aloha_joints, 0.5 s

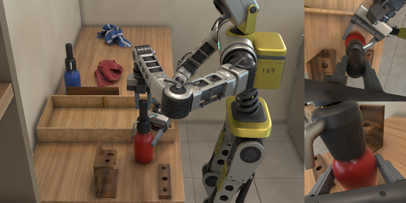R joints 35 14 -79 97 9 -24 -150, 384 175 94, 40 84 -37, 90 -43 0, 79. L joints 93 49 -86 117 -86 95 -26, 384 176 250, 0 0 -100, -100 7 0, 30. Torso joints 470. Base. Camera 241 1470 1070, 7 -85 -52, -100 -9 0
[1.617, 0.860, -1.502, 2.049, -1.497, 1.650, -0.446, 0.27, 0.616, 0.253, -1.380, 1.686, 0.165, -0.427, -2.613, 0.72, 0.470, 0.000, 0.000, 0.000]

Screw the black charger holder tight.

[1.584, 0.864, -1.473, 2.056, -1.516, 1.655, -1.603, 0.19, 0.612, 0.252, -1.379, 1.679, 0.160, -0.417, -2.615, 0.64, 0.473, 0.000, 0.000, 0.000]
